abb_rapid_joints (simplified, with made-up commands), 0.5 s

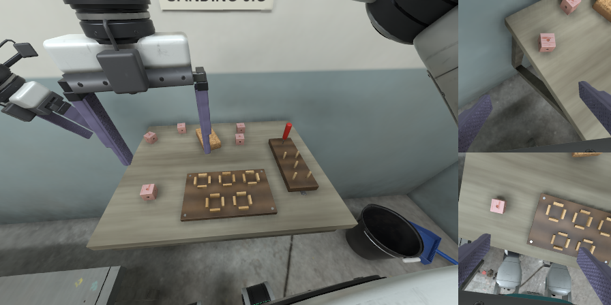R joints 123 4 -89 83 -57 97 -98, 369 49 180, 0 0 -100, 0 -100 0, 128. L joints 88 51 -66 76 99 -90 -6, 581 282 94, 22 -39 -90, -54 -81 22, 128. Torso joints 196. Base. Head -12 44. Camera 150 -17 369, 70 -15 -69, -21 -98 0
T_ROB_R: MoveAbsJ [123.3,3.8,-88.7,83.0,-57.2,97.0,-98.3], v10, fine, tool0;
T_ROB_R: g_MoveTo 128.0;
T_ROB_L: MoveAbsJ [87.7,51.3,-65.9,75.6,98.7,-89.9,-5.6], v10, fine, tool0;
T_ROB_L: g_MoveTo 128.0;
Set_torso [195.7];
Set_base [0.0,0.0,0.0];
Set_head [-12.1,44.0];

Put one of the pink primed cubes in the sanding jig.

T_ROB_R: MoveAbsJ [123.3,3.9,-88.7,83.2,-57.3,96.8,-98.2], v10, fine, tool0;
T_ROB_L: MoveAbsJ [99.9,44.9,-79.5,72.3,96.5,-92.4,-5.6], v150, fine, tool0;
Set_torso [196.8];
Set_base [-0.1,0.1,0.0];
